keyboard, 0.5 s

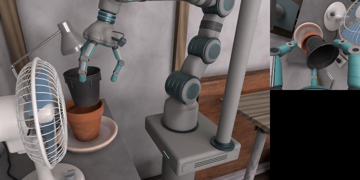R -152 221 673, -30 95 -9, -92 -31 -24, 138, tips 0 -77 180, 70 36 179, -71 37 179. Camera 506, 0 40 92, 100 1 0

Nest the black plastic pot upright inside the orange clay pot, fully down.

> a13 f4 w17 e1 x15
